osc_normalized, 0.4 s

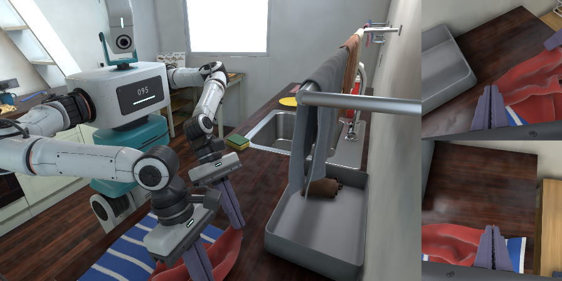R 634 -338 989, 32 0 -95, 0 -100 0, 2. L 604 -162 989, 55 -22 -81, -37 -93 -1, 2. Base. Camera 823 -566 1444, -52 73 -44, 83 55 -6

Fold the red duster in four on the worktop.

[-0.194, 0.026, 0.302, 0.001, -0.081, 0.025, 1.00, -0.138, 0.011, 0.308, -0.018, -0.024, 0.000, 1.00, 0.000, 0.000, 0.000]
